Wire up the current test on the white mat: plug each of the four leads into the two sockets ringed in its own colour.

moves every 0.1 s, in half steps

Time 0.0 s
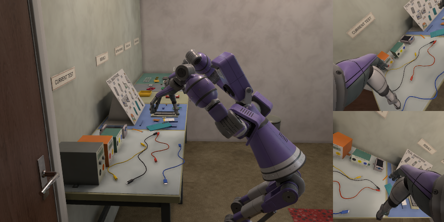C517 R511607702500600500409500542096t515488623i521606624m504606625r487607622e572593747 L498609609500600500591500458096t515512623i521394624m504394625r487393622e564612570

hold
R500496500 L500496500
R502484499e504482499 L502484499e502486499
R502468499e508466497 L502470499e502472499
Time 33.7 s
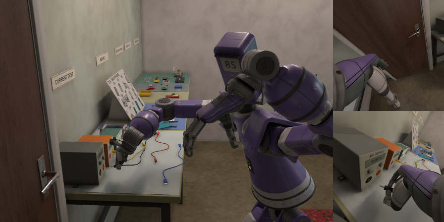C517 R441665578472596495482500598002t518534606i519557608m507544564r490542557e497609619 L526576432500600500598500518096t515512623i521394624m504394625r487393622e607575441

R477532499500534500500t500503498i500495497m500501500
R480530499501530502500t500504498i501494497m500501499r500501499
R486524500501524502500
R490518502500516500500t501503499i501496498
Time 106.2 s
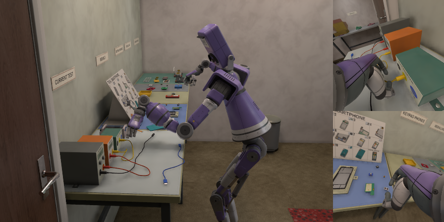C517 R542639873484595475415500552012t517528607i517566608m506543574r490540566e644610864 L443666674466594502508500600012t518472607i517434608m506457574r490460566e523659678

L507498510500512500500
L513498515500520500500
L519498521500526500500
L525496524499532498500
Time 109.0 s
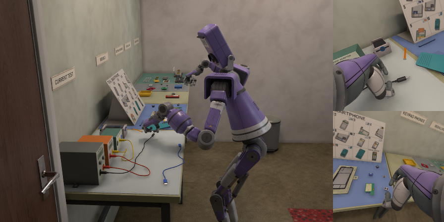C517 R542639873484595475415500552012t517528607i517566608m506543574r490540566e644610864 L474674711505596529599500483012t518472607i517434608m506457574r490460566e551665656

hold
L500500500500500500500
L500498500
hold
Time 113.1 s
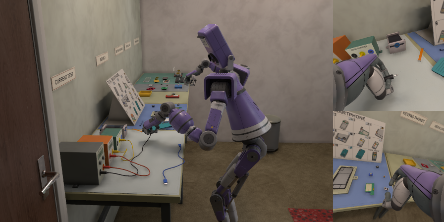C517 R542639873484595475415500552012t517528607i517566608m506543574r490540566e644610864 L473673703499595532599497511002t518466606i519443608m507455565r490457557e553666657

L492482444502464496500
L491482443502462496500
L491482443502464496500
L491480443502464496500
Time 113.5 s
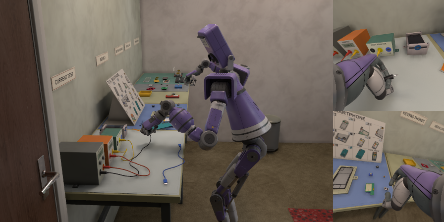C517 R542639873484595475415500552012t517528607i517566608m506543574r490540566e644610864 L471669689492594533591493540002t518466606i519443608m507455565r490457557e553666656

L491480443502462496500
L491482443501462494500
L491482443501464494500
L491482445500464497500
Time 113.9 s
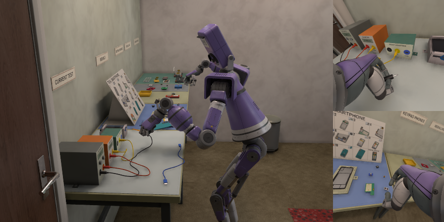C517 R542639873484595475415500552012t517528607i517566608m506543574r490540566e644610864 L469665678487594532579490561002t518466606i519443608m507455565r490457557e550664656

L484486450500462497500
L473492458502462496500
L459500470502464496500
L450504481502464496500
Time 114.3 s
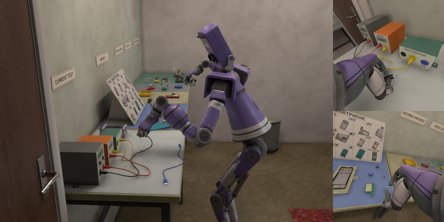C517 R542639873484595475415500552012t517528607i517566608m506543574r490540566e644610864 L465663668481594530559486579002t518466606i519443608m507455565r490457557e544661656

L444504486502464496500
L444506486502464496500t501497498i501506497
L449516487500464497500t501496498m500500499
L455526488500464497500i501507497m500500498r500500499
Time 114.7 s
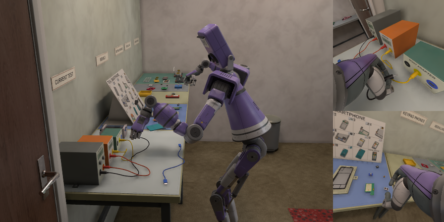C517 R542639873484595475415500552012t517528607i517566608m506543574r490540566e644610864 L452664664476594525532483593002t518466606i519443608m507455565r490457557e533657661

L461534490502466499500t500495497i501507496
L468536493502470499500t500494497i501508496
L478530496502476499500
L486518498502486499500t500495498i501507496r500499499
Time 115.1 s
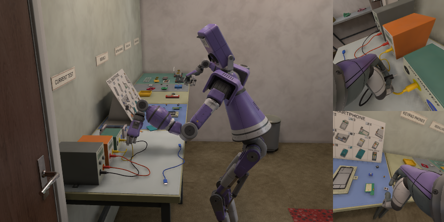C517 R542639873484595475415500552012t517528607i517566608m506543574r490540566e644610864 L445671663473594521511481598001t518466606i518444608m507455563r490457556e527656667

L493508497500494500500t500496498
Lt500498499i501504498
Lm500500501r500501501
hold
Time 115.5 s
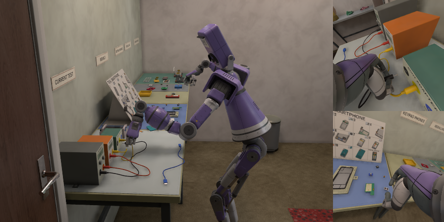C517 R542639873484595475415500552012t517528607i517566608m506543574r490540566e644610864 L444672662473594520508481598002t518466606i518443608m507455563r490457556e526656668

Lr500501502
hold
hold
L491502501500496497500
L482504503499492496500
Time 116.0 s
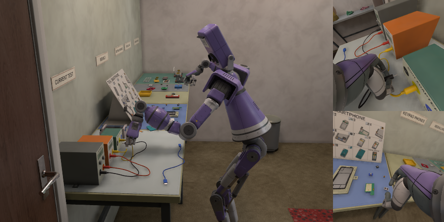C517 R542639873484595475415500552012t517528607i517566608m506543574r490540566e644610864 L443673662473594520507481598002t519466606i519443608m507455564r490458558e525656669

L475502503499492496500
L473502504499492496500
L480502502500494497500
L486500500
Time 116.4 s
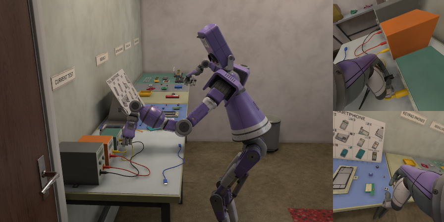C517 R542639873484595475415500552012t517528607i517566608m506543574r490540566e644610864 L438673663475595519501481598002t519466606i519443608m507455564r490458558e520653672

L488498501
L490500502
hold
Li501506497m500500501
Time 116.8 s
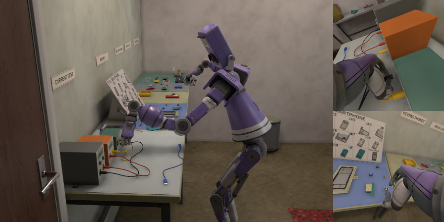C517 R542639873484595475415500552012t517528607i517566608m506543574r490540566e644610864 L437673663475595518501481598002t518466606i519443608m507455564r490458558e519652673

Lt500497498i501507496m500499500r500500499
Lt500496498m500500499r500499499
Lt501495498i502508496
L504500499t502494497i502509495m500500499r500499499
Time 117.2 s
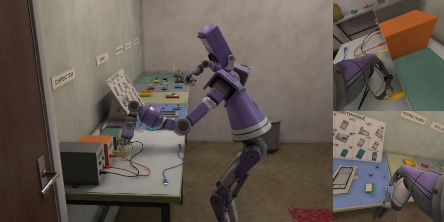C517 R542639873484595475415500552012t517528607i517566608m506543574r490540566e644610864 L437673663475595518501481598002t517466606i519443608m507455564r490457557e519652673

L513500498
L519500499t501494497
L520500498t500496499i501506497
L513500498t499498500i500504498
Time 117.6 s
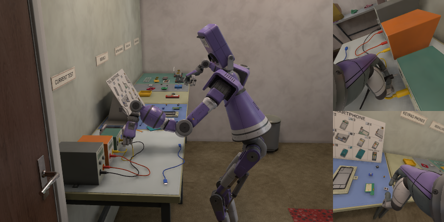C517 R542639873484595475415500552012t517528607i517566608m506543574r490540566e644610864 L440673663475595519501481598002t519466606i519444608m507455563r490456556e521654672

Lm500500501r500501501
hold
Lt500497498
hold
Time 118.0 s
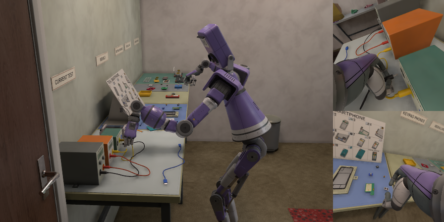C517 R542639873484595475415500552012t517528607i517566608m506543574r490540566e644610864 L441673663475595519501481598003t518467607i518444608m507455564r490457557e522654671

hold
hold
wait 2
L494498502500504500500
L487496502500508500500
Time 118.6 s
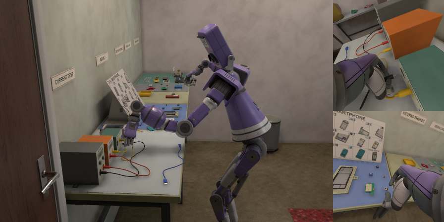C517 R542639873484595475415500552012t517528607i517566608m506543574r490540566e644610864 L440673663475595519502481598002t518467607i518443608m507455564r490457557e521654671

L484496502
L485498503
L487500502
L490500502
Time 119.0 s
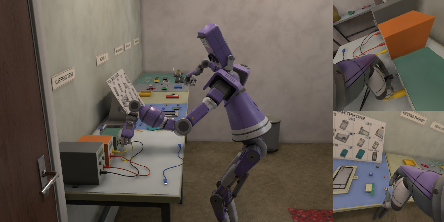C517 R542639873484595475415500552012t517528607i517566608m506543574r490540566e644610864 L437672663476595519504481598002t518467607i518443608m507455564r490457557e519652673

hold
L497500500
hold
hold
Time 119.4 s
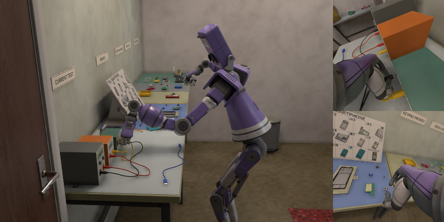C517 R542639873484595475415500552012t517528607i517566608m506543574r490540566e644610864 L437673663476595519504481598002t518466606i518443608m507455564r490457557e519651673

Lm500501501r500500501
Lt500495497i501507496
L496500501t501489494i503512493
L492500503t502483490i504517488
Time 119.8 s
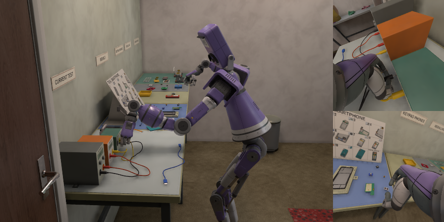C517 R542639873484595475415500552012t517528607i517566608m506543574r490540566e644610864 L436672663476595519504481598001t518466606i519444608m507456565r490457558e519651673

L490500502m500499499r500500499
L490502502t502481489i504519487
L490502502501502502500t503479488i505520486m500499499r500500498
Lt504478487i505521485m500500499
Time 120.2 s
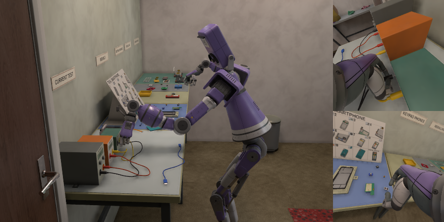C517 R542639873484595475415500552012t517528607i517566608m506543574r490540566e644610864 L435672663475595520504481598001t517465605i519444607m507455564r490457557e518651674

Li505521484r500499499
hold
Lt503483491i504517489
L498500501t501494497i501507497r500501500
L500500500t500501500i500500501
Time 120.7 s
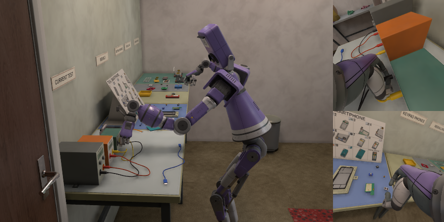C517 R542639873484595475415500552012t517528607i517566608m506543574r490540566e644610864 L435672663475595520505481598000t517465606i519444607m507455563r490457556e518651673

L500500500t500501500i500499500
L500500500499500498500t500502500i500499499
Lt500503501i500499499
Lt500504500i500497499
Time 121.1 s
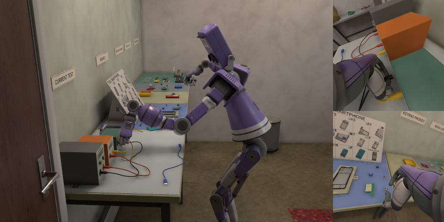C517 R542639873484595475415500552012t517528607i517566608m506543574r490540566e644610864 L435672663475595520505481598004t517467606i518441608m507455563r490458556e518651673

hold
L504500499t500501499i499496500m500501503r500501503
L514500500501502504500t500499500m500500506r500501505
L525500497500502510500i500499500m500500506r500501506
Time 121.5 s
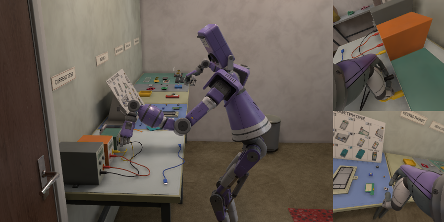C517 R542639873484595475415500552012t517528607i517566608m506543574r490540566e644610864 L436672663474595520505481598009t517470606i518437608m507456566r490459558e520652673

L531500495501502512500m500500506r500501506
L529500496501502512500m500501505r500501505e539524475
L519500499
Lm500500502
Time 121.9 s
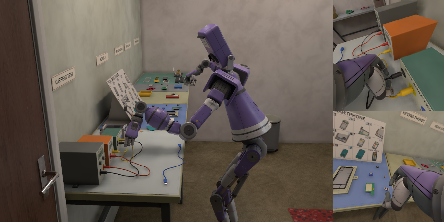C517 R542639873484595475415500552012t517528607i517566608m506543574r490540566e644610864 L442672663467592520508481598008t517469606i518437608m507457573r490460565e527657668

Lr500500501
Lt500497500i500502500
Lt500495500i500505500
hold
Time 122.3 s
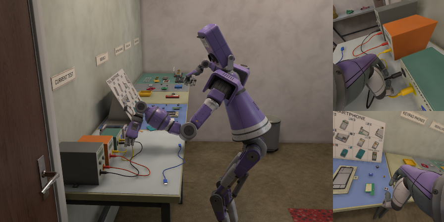C517 R542639873484595475415500552012t517528607i517566608m506543574r490540566e644610864 L442672663468592520508481598004t517467606i518439608m507456574r490460566e527657668

Li501505500
Li501505500
Lt500499500i500505500
Lt500498500i500505500
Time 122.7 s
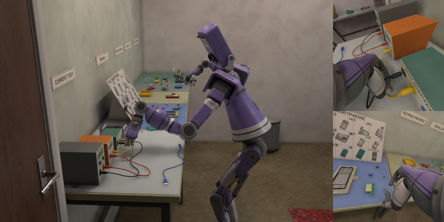C517 R542639873484595475415500552012t517528607i517566608m506543574r490540566e644610864 L442672663468592520508481598000t517464606i519445608m507456574r490460566e527657668

Lt501497500i501505499
Lt501497500i501505499
Lt500495500i501505499
Li500501499
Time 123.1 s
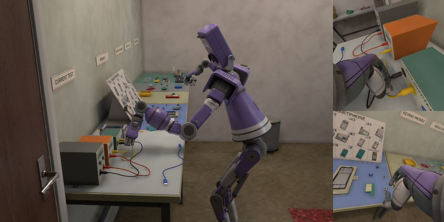C517 R542639873484595475415500552012t517528607i517566608m506543574r490540566e644610864 L442672663468592520508481598000t517463607i519448609m507456574r490460566e527657668

Lt500496498i500504497
Lt501495497i501506496m500500499r500500498
L497500500m500500497r500500497
hold
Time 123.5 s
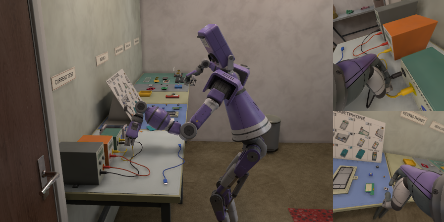C517 R542639873484595475415500552012t517528607i517566608m506543574r490540566e644610864 L442672663468592520508481598000t517462607i519448609m507456573r490460565e527657668

Lm500500498r500499498
L496500501
L490500502
L483500504
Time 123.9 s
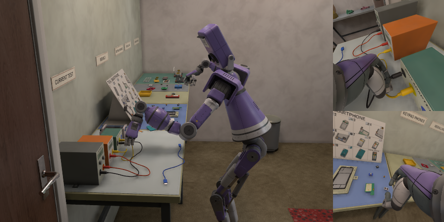C517 R542639873484595475415500552012t517528607i517566608m506543574r490540566e644610864 L441672663468593520508481598000t517462607i519448609m507456571r490459562e526656669

L479500505
L476500505
L475500506
L473500507t504495498i501506497
